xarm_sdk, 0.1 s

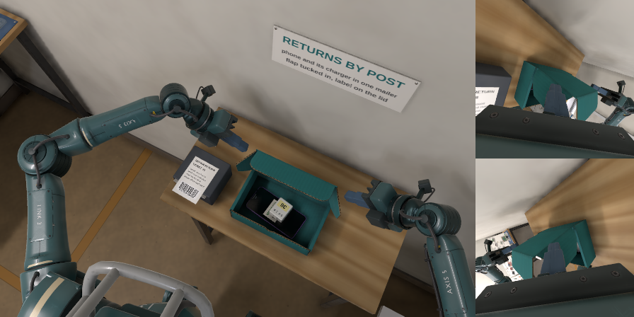R 509 -244 182, 21 68 -70, -20 -67 -71, 0. L 538 38 182, 6 -71 -70, 5 -70 71, 0. Base. Camera 166 -141 1055, 35 19 -92, 38 -93 -4
right.set_servo_cartesian([508.7, -244.2, 181.5, -134.6, -0.3, -17.1])
right.set_gripper_position(0)
left.set_servo_cartesian([538.3, 38.0, 181.9, 134.4, -0.2, 4.7])
left.set_gripper_position(0)
base.move(0.0, 0.0, 0.0)

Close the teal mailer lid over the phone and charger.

right.set_servo_cartesian([506.5, -239.7, 180.6, -134.6, -0.3, -17.1])
left.set_servo_cartesian([535.4, 33.4, 181.9, 134.5, -0.2, 4.7])
base.move(-0.2, 0.0, 0.0)
